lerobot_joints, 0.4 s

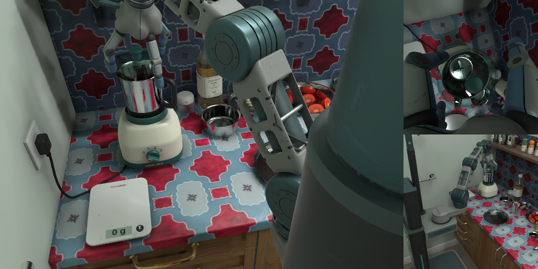R joints 3 -35 28 48 11 82 82, 677 250 307, 32 17 -93, 48 -88 0, 118, tips 0 -68 157, 99 0 156, 0 69 158, -99 0 156. Torso joints 527. Camera -115 229 660, 78 -13 -62, -19 -98 -4
{"j1.pos": 2.9, "j2.pos": -35.1, "j3.pos": 28.5, "j4.pos": 48.5, "j5.pos": 11.4, "j6.pos": 81.8, "j7.pos": 82.2, "grip.pos": 74, "thumb_x.pos": 0.0, "thumb_y.pos": -68.4, "thumb_z.pos": 157.5, "index_x.pos": 99.3, "index_y.pos": 0.0, "index_z.pos": 155.5, "middle_x.pos": 0.0, "middle_y.pos": 68.9, "middle_z.pos": 158.3, "ring_x.pos": -99.3, "ring_y.pos": 0.0, "ring_z.pos": 155.5, "t1.pos": 526.8}

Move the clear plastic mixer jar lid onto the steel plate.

{"j1.pos": 6.8, "j2.pos": -39.0, "j3.pos": 24.7, "j4.pos": 53.9, "j5.pos": 11.6, "j6.pos": 80.1, "j7.pos": 82.9, "grip.pos": 64, "thumb_x.pos": 0.0, "thumb_y.pos": -35.8, "thumb_z.pos": 154.0, "index_x.pos": 99.0, "index_y.pos": 0.0, "index_z.pos": 155.7, "middle_x.pos": 0.0, "middle_y.pos": 16.7, "middle_z.pos": 146.4, "ring_x.pos": -99.0, "ring_y.pos": 0.0, "ring_z.pos": 155.7, "t1.pos": 526.8}
